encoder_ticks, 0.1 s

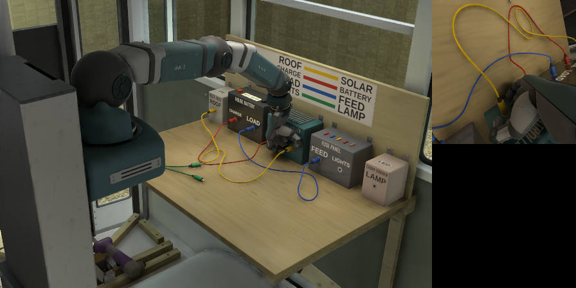R joints -13 89 33 44 -97, 758 122 39, 39 -53 -76, -11 79 -61, 31, tips 17 14 108, 16 78 107, 6 44 74. Torso joints 834. Base. Camera -417 -890 806, 58 68 -44, 76 -65 1
1904,3063,2420,2544,950,31,17,14,108,16,78,107,6,44,74,834,0,0,2048

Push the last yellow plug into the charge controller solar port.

1897,2994,2535,2498,945,32,13,12,106,16,78,107,6,44,74,834,0,0,2048
